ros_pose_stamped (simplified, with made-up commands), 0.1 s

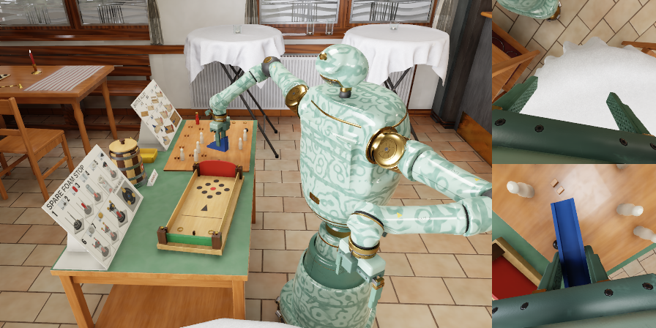R 251 -632 113, 1 -1 -100, -84 -54 0, 34. L 336 422 199, 0 0 -100, 0 100 0, 110. Base. Camera 868 882 942, -38 -77 -51, -89 45 -2
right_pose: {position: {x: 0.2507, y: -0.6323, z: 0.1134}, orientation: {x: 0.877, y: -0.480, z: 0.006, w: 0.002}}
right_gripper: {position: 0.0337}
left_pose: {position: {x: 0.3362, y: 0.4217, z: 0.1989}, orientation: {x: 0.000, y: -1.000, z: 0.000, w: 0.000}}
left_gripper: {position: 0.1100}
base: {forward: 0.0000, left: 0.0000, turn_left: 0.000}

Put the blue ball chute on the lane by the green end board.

right_pose: {position: {x: 0.2769, y: -0.5932, z: 0.1376}, orientation: {x: 0.855, y: -0.519, z: 0.004, w: 0.001}}
right_gripper: {position: 0.0000}
left_pose: {position: {x: 0.3367, y: 0.4218, z: 0.1987}, orientation: {x: 0.000, y: -1.000, z: 0.000, w: 0.000}}
base: {forward: 0.0001, left: 0.0002, turn_left: 0.000}
